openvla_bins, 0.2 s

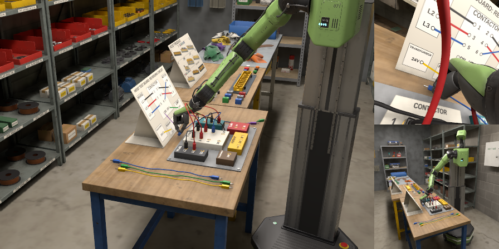R -33 28 2040, -9 95 31, -88 -22 42, 0, tips 15 40 123, 17 53 124, 7 45 63, -10 43 56. Base. Camera 1676, 1 -92 -40

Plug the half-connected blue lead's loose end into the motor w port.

128 124 126 130 126 128 0 128 128 128 128 128 128 128 128 128 128 128 128 128 128 128
